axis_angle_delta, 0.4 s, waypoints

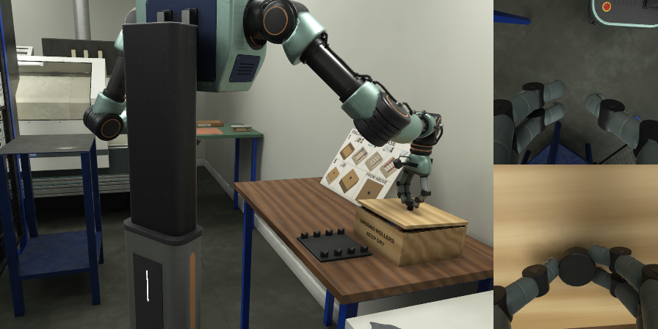R 416 -524 150, -2 3 -100, 65 76 1, 24, tips 0 -21 145, 12 18 146, -12 20 146. L 303 299 137, 0 0 -100, -100 0 0, 18, tips 0 18 145, 12 -17 147, -12 -17 147. Base. Camera -787 -681 525, 82 52 -24, 54 -84 3

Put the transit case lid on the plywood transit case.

right position: -0.1 0.2 -0.6; rotation: -0.57 -0.82 -0.02 3.0; gripper: 1.0; thumb: 0.0 3.2 -1.6; index: 0.0 -2.4 -1.1; middle: 0.0 -2.7 -1.2
left rotation: -0.34 0.31 -0.89 0.5; gripper: 1.8; thumb: 0.0 0.0 0.0; index: 0.0 0.0 0.0; middle: 0.0 0.0 0.0
base: 0.0 0.0 0.0
